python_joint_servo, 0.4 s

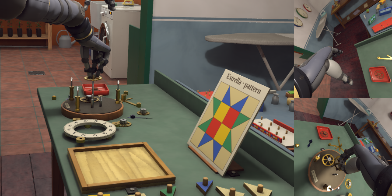R joints 62 84 -76 125 62 -45 28, 460 -308 929, 3 1 -100, 93 37 3, 9, tips 15 34 124, 24 58 125, 6 60 125, -10 43 56, -22 42 51. L joints 84 6 -61 77 43 -98 57, 630 -25 1109, 0 0 -100, -100 0 0, 96, tips 15 12 123, 21 -106 124, 4 -106 125, -13 -107 122, -28 -104 102. Torso joints 695. Base. Camera -137 -1465 1230, 55 79 -28, 83 -56 5
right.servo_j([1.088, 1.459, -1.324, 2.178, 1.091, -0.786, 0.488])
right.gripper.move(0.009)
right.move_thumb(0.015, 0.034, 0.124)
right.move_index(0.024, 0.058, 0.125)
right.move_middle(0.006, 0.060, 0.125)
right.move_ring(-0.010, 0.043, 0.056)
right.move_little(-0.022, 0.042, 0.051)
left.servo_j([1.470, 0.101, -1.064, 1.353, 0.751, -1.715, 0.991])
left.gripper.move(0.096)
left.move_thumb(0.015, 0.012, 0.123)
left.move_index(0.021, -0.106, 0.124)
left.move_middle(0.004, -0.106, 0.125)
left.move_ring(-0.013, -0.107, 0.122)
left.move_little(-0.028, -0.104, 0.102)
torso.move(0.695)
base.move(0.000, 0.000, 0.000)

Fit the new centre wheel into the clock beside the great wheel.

right.servo_j([1.025, 1.433, -1.356, 2.148, 0.993, -0.721, 0.533])
right.gripper.move(0.000)
right.move_thumb(0.017, 0.049, 0.119)
right.move_index(0.023, 0.050, 0.123)
right.move_middle(0.006, 0.053, 0.122)
left.servo_j([1.470, 0.102, -1.064, 1.353, 0.751, -1.715, 0.991])
